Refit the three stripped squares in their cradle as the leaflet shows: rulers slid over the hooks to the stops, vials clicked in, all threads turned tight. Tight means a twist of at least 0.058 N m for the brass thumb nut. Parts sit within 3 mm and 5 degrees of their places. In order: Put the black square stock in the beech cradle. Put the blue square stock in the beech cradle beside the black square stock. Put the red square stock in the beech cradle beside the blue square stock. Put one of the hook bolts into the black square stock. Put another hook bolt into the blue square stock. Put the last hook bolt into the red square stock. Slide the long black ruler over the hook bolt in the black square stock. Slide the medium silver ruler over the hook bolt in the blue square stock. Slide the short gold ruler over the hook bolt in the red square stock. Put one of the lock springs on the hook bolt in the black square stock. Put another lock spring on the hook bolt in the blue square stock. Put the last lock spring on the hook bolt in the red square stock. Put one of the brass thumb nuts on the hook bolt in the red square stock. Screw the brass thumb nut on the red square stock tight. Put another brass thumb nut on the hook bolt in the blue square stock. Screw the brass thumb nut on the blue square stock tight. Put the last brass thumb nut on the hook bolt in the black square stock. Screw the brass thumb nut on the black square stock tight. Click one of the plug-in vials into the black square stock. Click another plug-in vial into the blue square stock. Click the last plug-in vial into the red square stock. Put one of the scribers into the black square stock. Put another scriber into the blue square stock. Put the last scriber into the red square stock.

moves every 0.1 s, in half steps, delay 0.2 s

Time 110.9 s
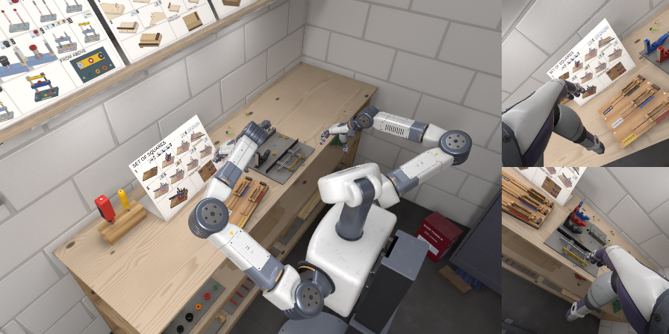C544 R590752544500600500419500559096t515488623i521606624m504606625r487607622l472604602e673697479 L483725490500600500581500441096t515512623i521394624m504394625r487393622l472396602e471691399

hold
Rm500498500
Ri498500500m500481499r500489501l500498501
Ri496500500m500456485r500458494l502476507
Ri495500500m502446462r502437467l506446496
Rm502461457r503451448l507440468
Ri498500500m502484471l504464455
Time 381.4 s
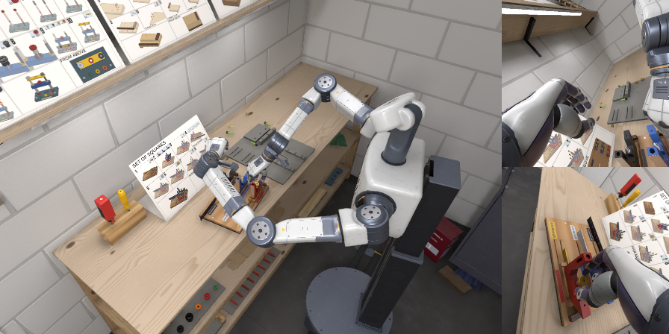C544 R505787521500600500409500460013t515527624i515567625m507543574r490540566l479539559e580703585 L471744527510582557485558420018t515469624i521436625m504437625r488436622l473434610e510737420

R500500500
Rt500503500i500497500
R498500502t500504500i500496500
R493500503t500504500i500496500
R495502503500526500500
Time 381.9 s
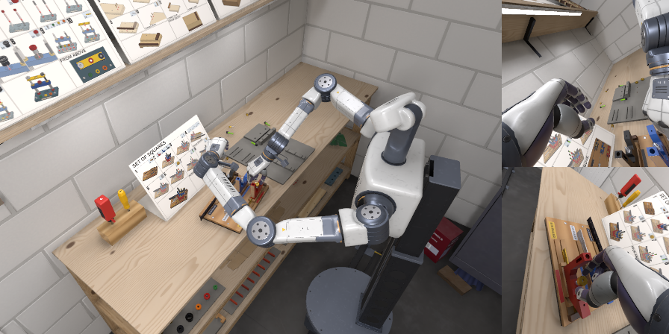C544 R505787521500600500409500460011t515528624i515566625m507543574r490540566l479539559e580703585 L471744527510582557485558420018t515469624i521436625m504437625r488436622l473434610e510737420

R498502500500560500500t501506498i501494498m500500498r500501498l500501498
R500500498500586500500t501507498i501493498m500500497r500500497l501500497
R498498500500604500500t501508498i501493498m500500497r500500497l501501497
R498498500502618500500m500500497r500500497l501501498e439520444
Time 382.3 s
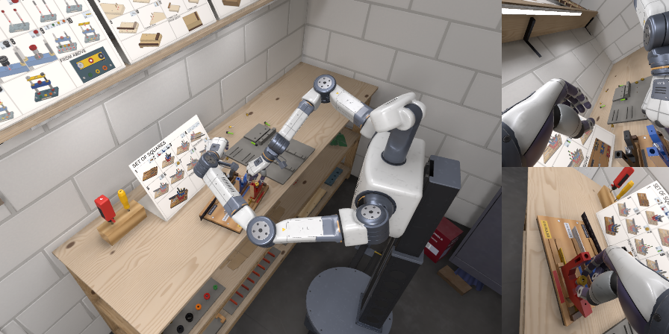C544 R505787522501600500402500483006t514531624i516561625m507544573r490541565l479539558e578706584 L471744527510582557485558420018t515469624i521436625m504437625r488436622l473434610e510737420

R496500497502628500500i501496499m500500497r500500497l500500498
R497500495502632500500t503507498m500500497r500500497l500500498e423520410
R499500496502632500500m500500497r500500497l500500498
R501500496502626500500t504506499i500496499
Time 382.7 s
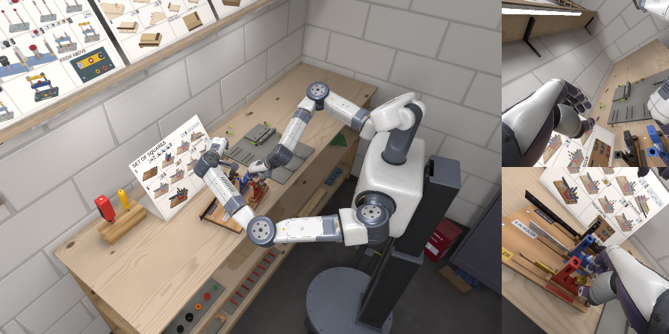C544 R505787522500600499418501558005t512532624i516560624m507544569r491540561l479540555e566711572 L471744527510582557485558420018t515469624i521436625m504437625r488436622l473434610e510737420

R503500494502586498500t502502500i500498500m500500501r500500501l501500500e463524440
R505502495500536498500t500499500i500501500l500500501
R503500496500468498500t500496500i500502500
R502502498500412500500l500500501e534476555
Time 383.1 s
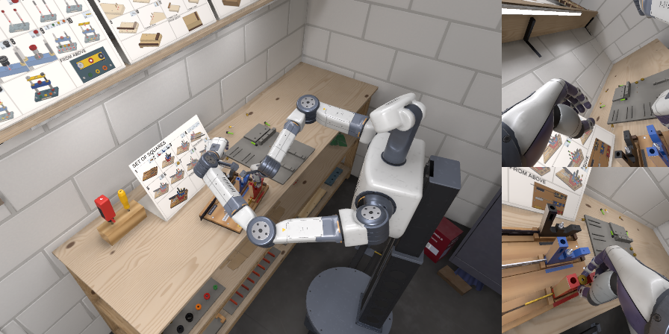C544 R505787521500600500474500597005t512532624i516562625m507544567r491540560l479540554e558715561 L471744527510582557485558420018t515469624i521436625m504437625r488436622l473434610e510737420

R502498500500378500500
R504500503500368500500e567466586
R502500502500368500500t501499500i500502500m500500502r500500502l500500502
R500500500500370500500t502498501i500503500m500499503r500500503l500499502e575480577
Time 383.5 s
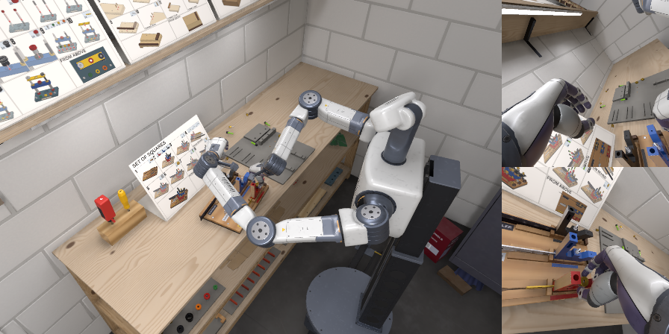C544 R505787521500600500426500567010t512529623i516563625m507544568r491540560l479540555e567710573 L471743527510582557485558420018t515469624i521436625m504437625r488436622l473434610e510737420

R500498500498384502500t502498501i499503500m500499504r499501503l500499503
R500500500498400502500r500500502e541468532
R500502500498412500500t501505500i499497500m499501503r500500503l500500503
R493498503500440502500i500497500e507462497
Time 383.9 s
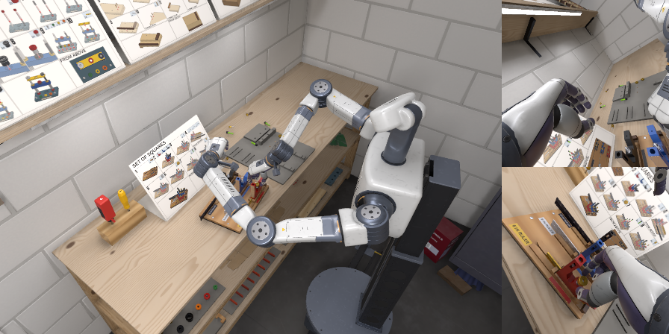C544 R506787521500600501400500492013t514527624i515566625m507543572r490541564l478539558e578706584 L471744527510582557485558420018t515469624i521436625m504437625r488436622l473434610e510737420

R491498504498476502500i501496500
R493500505498524500500t501503499l501500500e501516504
R498500502498562500500t501507498i501495498m500500497r500500497l501500498
R500500500500588500500t501508498i501494498l501500497
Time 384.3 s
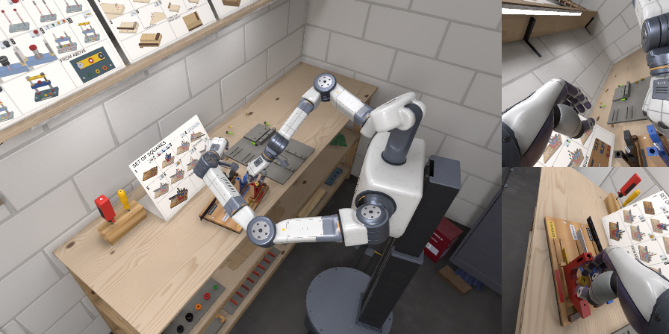C544 R505787521500600500408500461009t515530625i516563625m506544574r490540566l478539560e579702584 L471744527510582557485558420018t515469624i521436625m504437625r488436622l473434610e510737420

R498498500502606500500t501508498i501494498m500500497r500500497e454524463
R496500497502620500500i500495499m500500497r500500497l501500497e436514439
R498500498502630502500m500500497
R498498498502632502500m500500497r500500497l500500498e427520413
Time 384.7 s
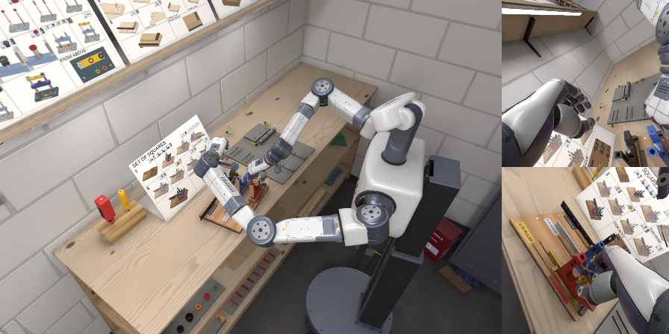C544 R505787522501600500402501519005t514532624i516561624m506544571r490540563l479539557e572708579 L471744527510582557485558420018t515469624i521436625m504437625r488436622l473434610e510737420

R498498500502632500500t504507499m500500497r499500497l500500498
R500500498502624498500t504505499i500496499r500500498
R505500497502586498500t502502500i500499500m500500501r500500501l501500500
R507500495500532498500t501499500i500501500m500500502l500500501e488506479
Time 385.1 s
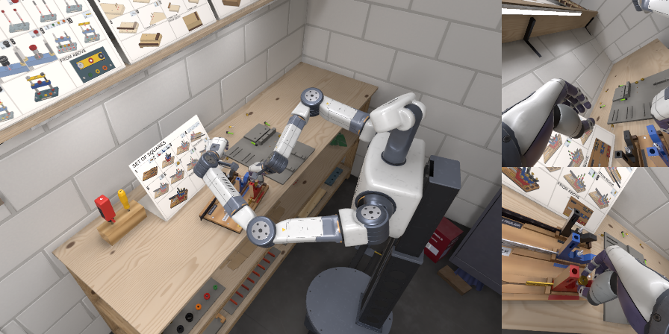C544 R505787522499600499451500587006t512532624i516561625m506544567r490540559l479539554e560714564 L471744527510582557485558420018t515469624i521436625m504437625r488436622l473434610e510737420

R504500499500462500500t501497500i500503500
R504500501500406500500r500500501l500500501e536466556
R502500502500376500500
R502498500500370500500t501498500m500500502r500500502l501500502e567472586
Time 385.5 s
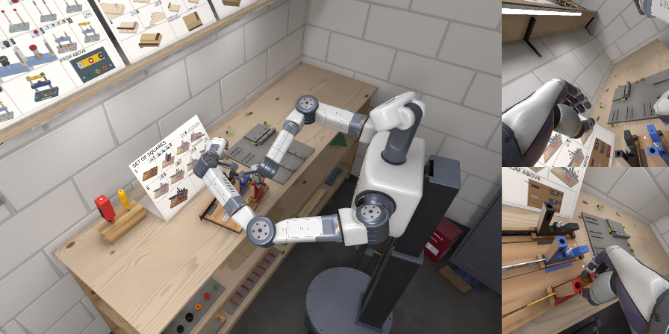C544 R505787521500600500459500591009t512529624i516564625m506544568r491540561l479539555e561712566 L471744527510582557485558420018t515469624i521436625m504437625r488436622l473434610e510736420

R500498500500368500500i499502500m500499503l500500502
R500500500500370500500t501498500m500499503r500500502e573478575
R500500500500386502500t501499500m500500502r500500502l500500502
R500498500498400502500m500500502e541464530
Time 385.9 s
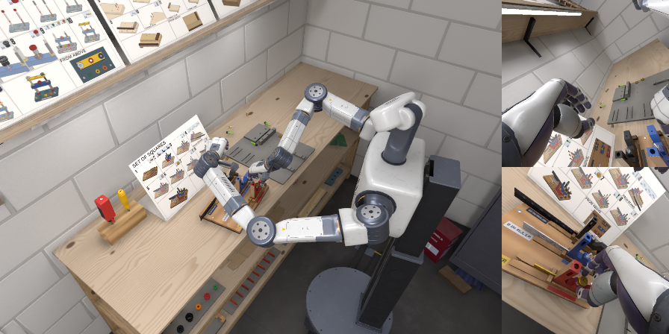C544 R505787521501600501404501528012t513527624i515566625m506543571r491540563l479539557e574708581 L471744527510582557485558420018t515469624i521436625m504437625r488436622l473434610e510737420

R500498500498414500500t501505500i500497500m500500503r499500503l500500502
R493496503498444502500m500500502e508464500
R491498504498480502500i500496500
R495500503498528500500t501501500i500499500e499518504
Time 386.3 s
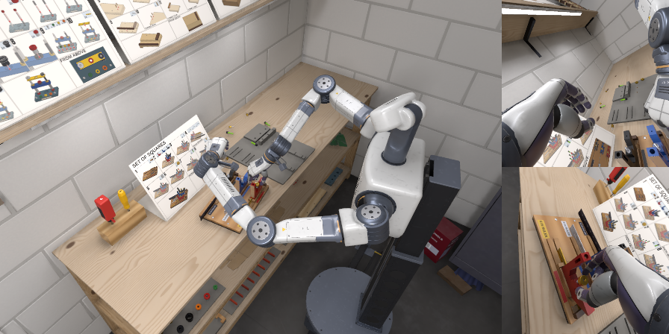C544 R506787521501600501407501464010t514529624i515565625m506543574r490540565l479539559e579701584 L471744527510582557485558420018t515469624i521436625m504437625r488436622l473434610e510737420

R498502502500564500500t501505499i501496499m500500498r500501498l501500498
R498500500500590500500t501507498i501494498m500500497r500500497
R496498499500608502500t501508498i501493498m500500497r500500497l501500497e455520461
R496500497500622502500t502508498m500500497r500500497
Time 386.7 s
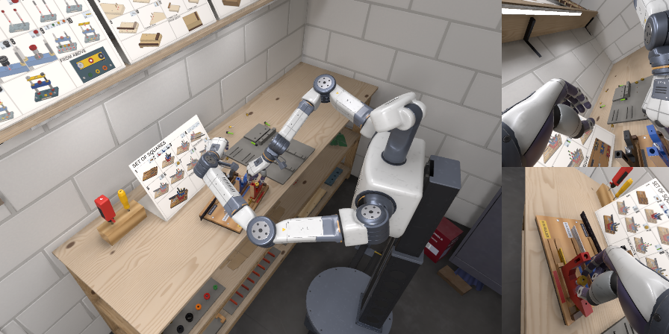C544 R505787522501600500401501485007t515531624i516562625m506543573r490540565l479539558e577706584 L471744527510582557485558420018t515469624i521436625m504437625r488436622l473434610e510737420

R497498495502630500500i500495499m500500497r500500497l501500497e426518421
R498500498502632500500t504508498i500496499m500500497r500500497
R498500498502632500500t506507498m500500497r500500497l500500498e432524408
R501500496502622500500t505504499i500497499
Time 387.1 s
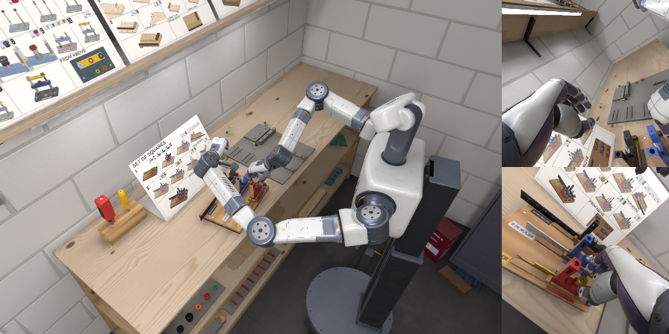C544 R505787522500600499421501561004t511532623i516560624m507543569r490540561l479539555e565710571 L471744527510582557485558420018t515469624i521436625m504437625r488436622l473434610e510737420

R501498492502578498500t502500500i500499500m500500501r500500501l500500501
R501500492502524498500t501497501i500502500m500500502
R501500496500456500500t500495501i500503500
R502500498500404500500e536470556
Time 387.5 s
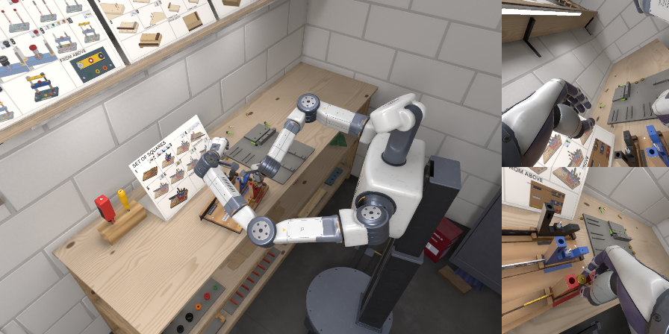C544 R505787522500600500475500597004t511533623i515562625m507543568r490540560l479539554e558714561 L471744527510582557485558420018t515469624i521436625m504437625r488436622l473434610e510737420

R502498500500376500500
R502500500500370500500t502498500i500501500m500500502r500500502l500500501e565470584
R502500502500368500500t503498500i500502500r500500503l500500502
R500500502500372500500m500500502r500501503e572478573
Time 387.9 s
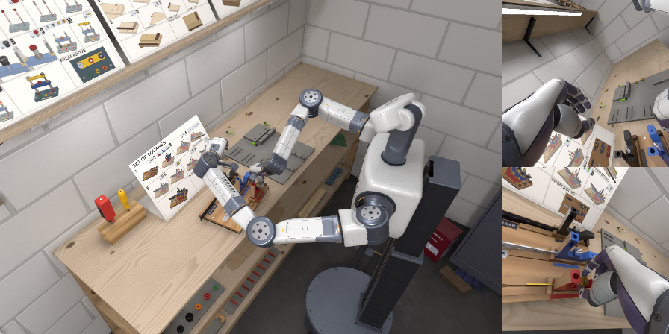C544 R505787521500600500423500564010t511529624i516564625m507543569r490540561l479539555e567709573 L471743527510582557485558420018t515469624i521436625m504437625r488436622l473434610e510737420

R500500502500386502500t502499501i499502501m500500502r500500502l500500502
R500500500498402502500m500500502r500500502e539470530
R500498500498418500500t501505500i500497500m499500503r500500502l501500502e519458508
R493496503498448502500t501503500i500498500
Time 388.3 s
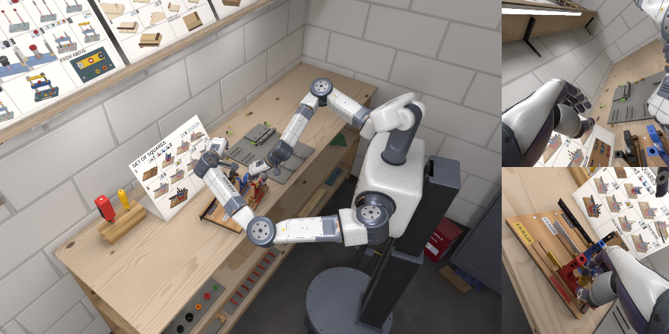C544 R506787521500600501401500489013t514527624i515567625m507543572r490540565l478539558e578705584 L471744527510582557485558420018t515469624i521436625m504437625r488436622l473434610e510737420

R491498504498486502500t501507499i501494499m500501500r500501499l501500500
R495500503498532500500t500501500i500499500m500500501r500501500l500500501
R498500502500568500500t500504499i500496499m500500499l499500500
R498500500500592500500t501508498i501493498m500500497r500500497l500500498
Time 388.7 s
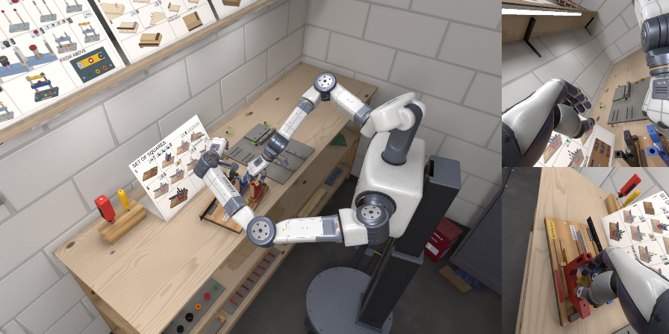C544 R505787522500600500407500462008t515530624i516563625m506544573r490540565l479539559e579702584 L471744527510582557485558420018t515469624i521436625m504437625r488436622l473434610e510737420

R496500499500610500500m500500497e453528460
R496500497500624500500t502508498m500500497l501501497
R498500498502630500500m500500497r500500497e427516421
R498500498502632500500t504508498m500500497l501501498
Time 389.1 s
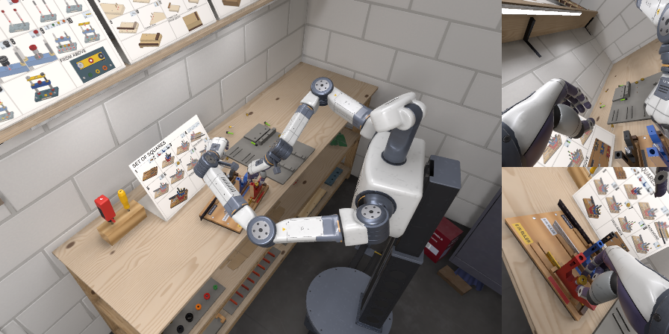C544 R505787522501600499403501524006t513531624i516561625m506544571r490541563l479539557e571707578 L471744527510582557485558420018t515469624i521436625m504437625r488436622l473434610e510737420

R498498498502632500500t506508498m500500497r500500497l500500498e434526410
R499500494502616500500t505505499i500497499m500500499r500500499l500500499
R501500492502576498500t502500500i500499500m500500501r500500501l500500501
R503502493502520498500t501497500i500502500m500500502
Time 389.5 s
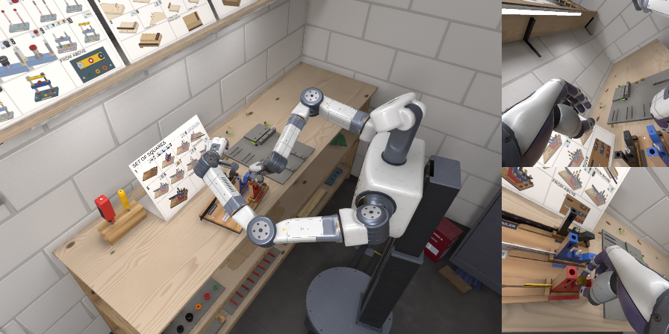C544 R505787522500600499456501590003t510533623i516560624m506544567r490541560l479540554e560712563 L472743527510582557485558420018t515469624i521436625m504437625r488436622l473434610e510737420

R503502496500458498500t500496500i500503500
R502500498500416500500e530472546
R502498502500396500500i500501500
R502498502500394500500t502498500i500501500m500500502r500500502l500500502e554470571
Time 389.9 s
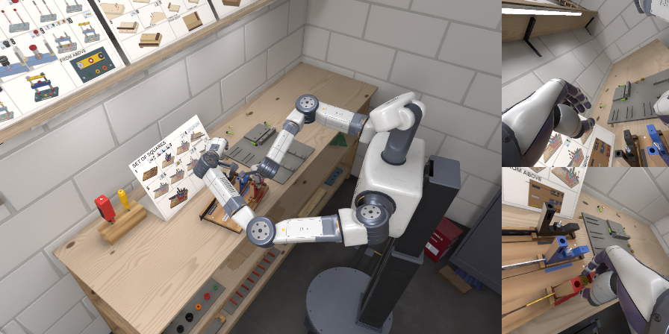C544 R505787521500600500458500591009t511530623i516564625m506544569r491541561l479540555e561712565 L471744527510582557485558420018t515469624i521436625m504437625r488436622l473434610e510737420

R502500502500392500500t503497501i499502501m500499503
R500500500500404500500t503498501m500499503r500500502e555482561
R500500500500438502500m500500502r500500502l500500502
R500498500m500501502
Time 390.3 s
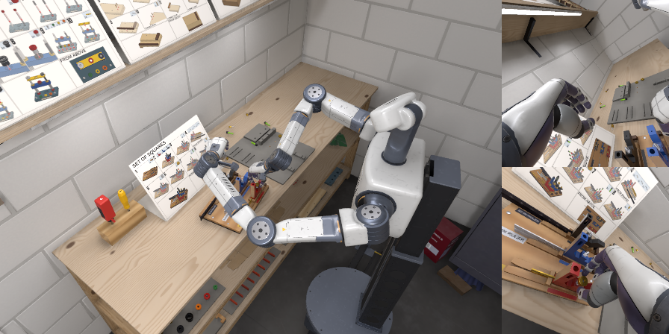C544 R506787521501600501409500542012t513527624i515566625m506543571r491541563l479540557e571707578 L471744527510582557485558420018t515469624i521436625m504437625r488436622l473434610e510737420

Rt501500500i500500499r499500502
Rl500499501
Rt501503500i500497500r500500501
Rt500505500
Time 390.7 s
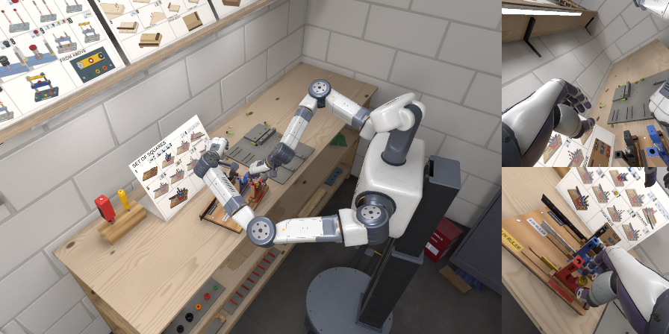C544 R506787521500600500403499524013t515527624i515566625m507544574r490540565l478540559e573707580 L471744527510582557485558420018t515469624i521436625m504437625r488436622l473434610e510737420

Ri500496500
R500500502500498500500t500504500i500495500
Rt500504500i500495500
Rt500502500i500498500
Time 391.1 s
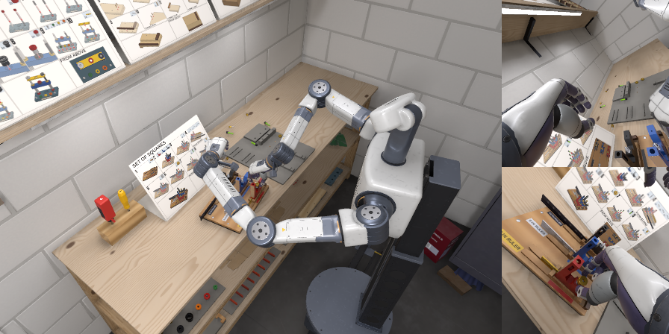C544 R506787521500600500403499524008t515531624i515563625m507544574r490540566l478539560e573707580 L471744527510582557485558420018t515469624i521436625m504437625r488436622l473434610e510737420

Rt501510497i502491497m500500499r500500499l501500499
R500500500500512500500t502518494i503484494m500500497r500500497l501500497
R500500500500530500500t502521492i503480492
R500500498500542500500m500500497r500500497l501500497
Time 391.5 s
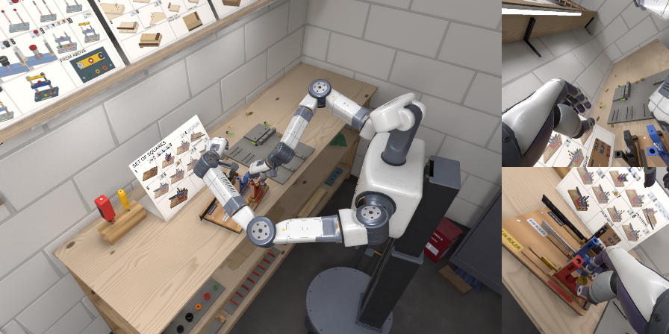C544 R506787522500600500403499526005t515532624i516561625m507544572r490540565l479539558e573707580 L471744527510582557485558420018t515469624i521436625m504437625r488436622l473434610e510737420

R500500500500546500500t503522492i504479492m500500497r500500497e473502470
R500500500500544498500m500500497r500500497l500500498
R500500500500544498500t506522493m500500497r500500497l500500498
R500500498500532500500
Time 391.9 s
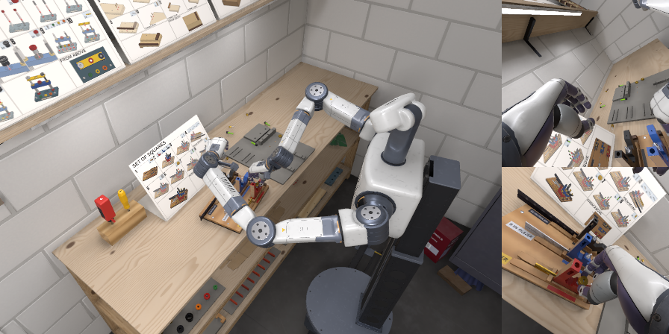C544 R506787521500600500415500552004t512533624i518560625m507544569r490540561l479539555e568708575 L471744527510582557485558420018t515469624i521436625m504437625r488436622l473434610e510737420

R500500500500516500500t509522492m500500497r500501497l500501498
R500500500
Rt511522492m500500497l500501498
Rm500501498r499501499
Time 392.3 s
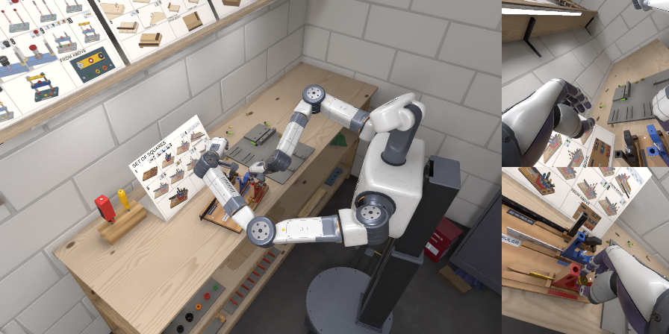C544 R506787521500600500423500564004t511533624i519560626m507544565r491541558l479540553e566709572 L471744527510582557485558420018t515469624i521436625m504437625r488436622l473434610e510737420

Rt507514496i500485495
Rt501504499i500497499m500500501r500500501l500500501
Rt499499500i500501500r501499501
Rt499497500i500503500
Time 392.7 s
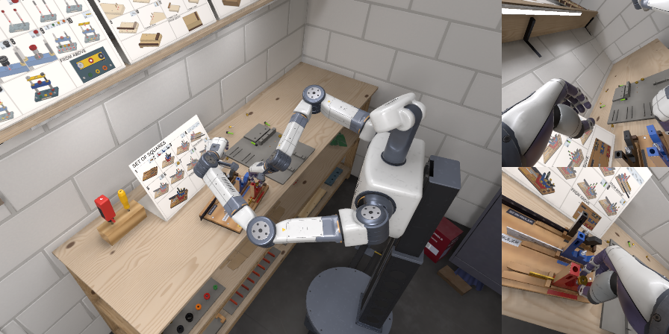C544 R506787521500600500423500564005t511532624i518561626m507545563r490542557l478541552e566709572 L471744527510582557485558420018t515469624i521436625m504437625r488436622l473434610e510737420

Rt501494500i500506500m500499502r500500501l500499501
Rt503493500i498508500m500499505r499500503l500500502
Rt504495500i498504500m500500506r499500504l500500502
Rt503498500i498501500m500500506r500500502l501499505
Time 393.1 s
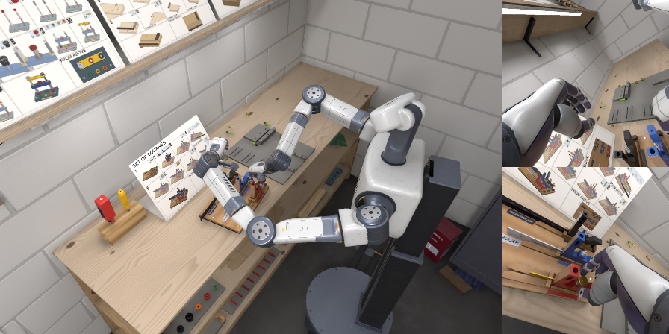C544 R506787521500600500423500564014t512527624i518567626m507543567r490541559l478540553e566709572 L471744527510582557485558420018t515469624i521436625m504437625r488436622l473434610e510737420

R500498500t502500500m500500505r500500502
R500490500t501501500i499500499r500500502l501499504
R500480500l500500502
R500464500i499500500r500500502
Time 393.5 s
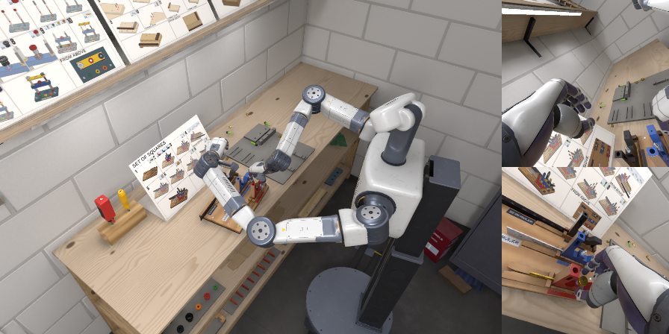C544 R506786521500600500423500564016t515525624i516568626m507543574r490541563l479539558e566709572 L471744527510582557485558420018t515469624i521436625m504437625r488436622l473434610e510737420

R500456500r500500502
R500468500r500500502
hold
hold
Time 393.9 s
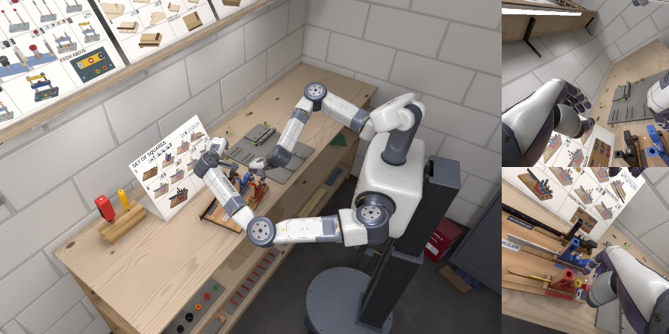C544 R506779521500600500423500564015t515525624i515569626m507543574r490541565l479539560e567705573 L471744527510582557485558420018t515469624i521436625m504437625r488436622l473434610e510737420

hold
hold
R508492524500510500500t500497500i500502500e509486508 L496496489492488499500
R517486548500520500500 L492492478485472495500
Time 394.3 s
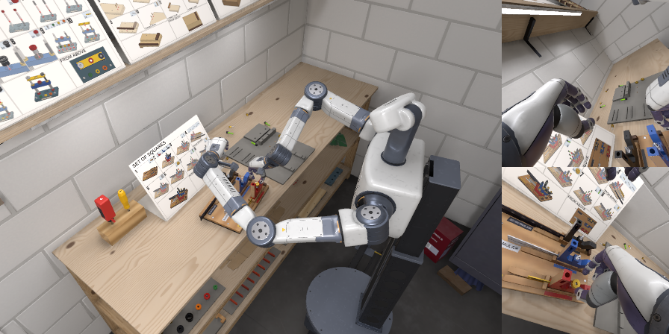C544 R506779521500600500423500564015t515525624i515569626m507543574r490541566l479539560e567705573 L471744527510582557485558420018t515469624i521436625m504437625r488436622l473434610e510737420

R527486581500532500500t500498500 L488498465477456492500
R534496598500540500500 L487510459472444487500
R536502611500546500500e548502548 L482520454470438484500
R537508615500548500500e550502546 L478526453471436480500
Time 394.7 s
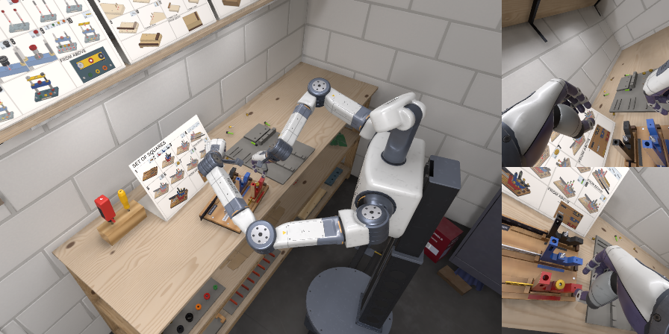C544 R510777534500600500436500577019t515523624i515570626m507543574r490541566l479539560e573704579 L469744521502589546509546412018t515469624i521436625m504437625r488436622l473434610e509731409

R535510615500546500500e549504542 L478530453474438477500
R536510613500546498500e549508540 L477532451477438473500
R538512613502546498500e550510538 L477536451479438470500
R538514613502546500500e550514536 L475540448482438468500
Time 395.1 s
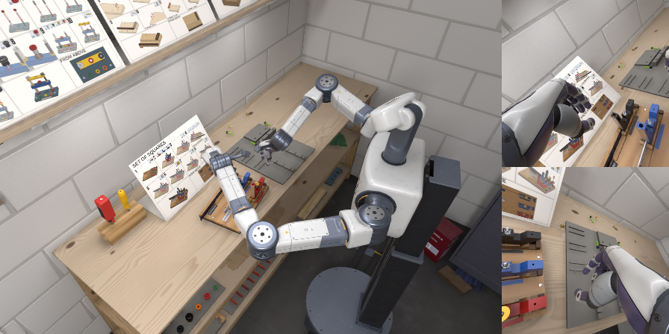C544 R517779557500600499463500593019t515523624i515570626m507543574r490541566l479539560e583704588 L465750511499596529551526418018t515469624i521436625m504437625r488436622l473434610e509720401

R536516611500546500500e547512531 L475540448484438466500
R536516613500546500500e547514529 L474542446488438465500
R536516611500546498500e542514524 L474546446493438464500
R538518611502546498500e541514522 L474550444497440463500
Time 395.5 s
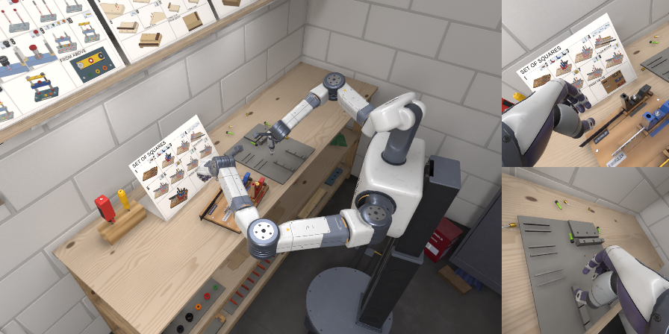C544 R524782578500600499494501600019t515523624i515570626m507543574r490541566l479539560e593707595 L460758500511597521583503445018t515469624i521436625m504437625r488436622l473434610e509717400

R538520611500546500500e537516519 L474554446502444466500
R538522613500546500500e533516517 L477554449506450469500
R536522613500546500500e522514510 L483548462504462476500
R536524611502546500500 L490538476503476486500
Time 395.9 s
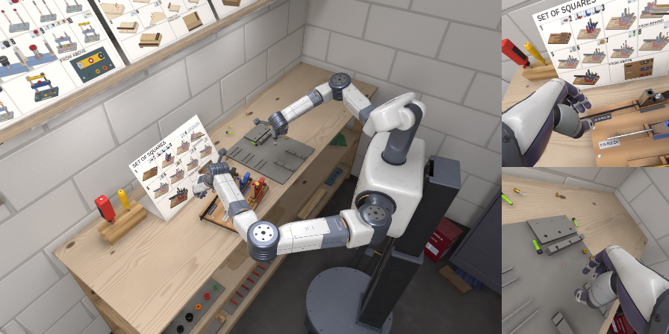C544 R532785600500600499524501597019t515523624i515570626m507543574r490541566l479539560e600710599 L456768490524593528596482479018t515469624i521436625m504437625r488436622l473434610e510720398

R533526604502542500500 L496522491501488494500
R531528593500538500500
R525530572500530500500 L500502500
R516526546502520500500
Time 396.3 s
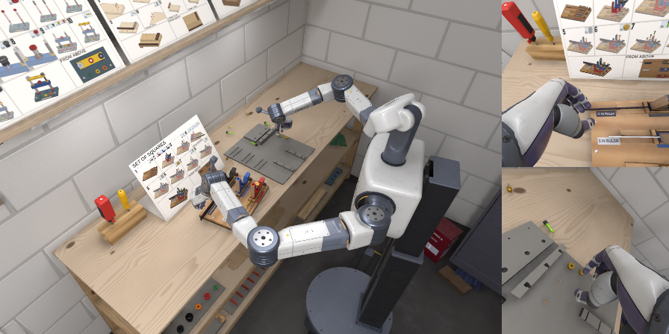C544 R538790621500600499551501586019t515523624i515570626m507543574r490541566l479539560e603714600 L455773487526591533596476490018t515469624i521436625m504437625r488436622l473434610e510722397

R506516522
hold
hold
hold
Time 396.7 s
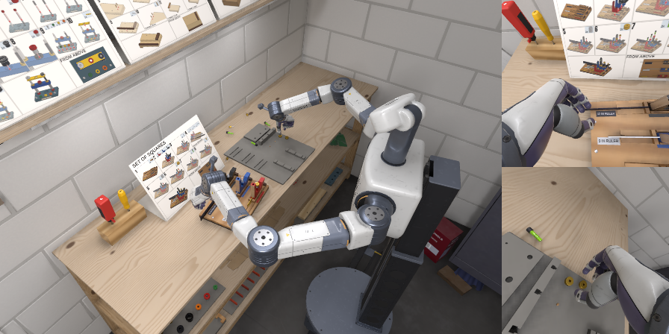C544 R540794627500600500559500581019t515523624i515570626m507543574r490541566l479539560e603716600 L454773487526591533596476490018t515469624i521436625m504437625r488436622l473434610e510722397

hold
hold
R495512503
R493526507
R490536510e477512492
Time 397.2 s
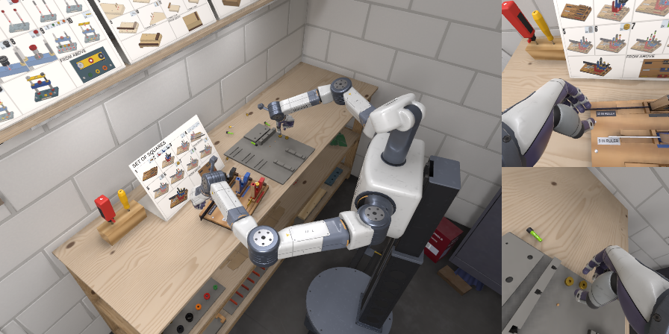C544 R540794627500600500558500581019t515523624i515570626m507543574r490541566l479539560e602717600 L455773487526591533596476490018t515469624i521436625m504437625r488436622l473434610e510722397

R490536510498502498500
R493528507
R498522502500500500500
R500514500
